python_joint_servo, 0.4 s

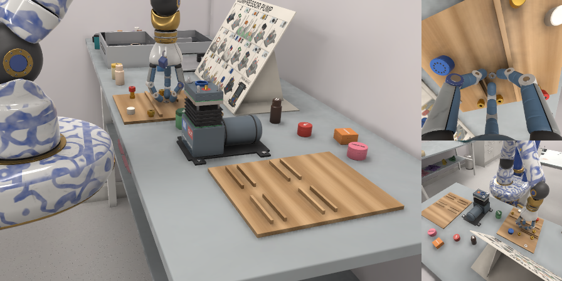R joints -23 36 27 102 -22 47 -74, 403 319 27, 0 0 -100, -69 72 0, 22, tips 0 -19 147, 16 9 146, -17 10 147. Torso joints 541. Base. Camera 167 -825 406, 28 87 -40, 96 -29 3
arm.servo_j([-0.395, 0.629, 0.470, 1.781, -0.376, 0.821, -1.283])
arm.gripper.move(0.022)
arm.move_thumb(0.000, -0.019, 0.147)
arm.move_index(0.016, 0.009, 0.146)
arm.move_middle(-0.017, 0.010, 0.147)
torso.move(0.541)
base.move(0.000, 0.000, 0.000)

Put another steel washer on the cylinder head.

arm.servo_j([-0.401, 0.640, 0.464, 1.784, -0.384, 0.805, -1.277])
arm.gripper.move(0.016)
arm.move_thumb(0.000, -0.015, 0.147)
arm.move_index(0.013, 0.008, 0.146)
arm.move_middle(-0.014, 0.007, 0.147)
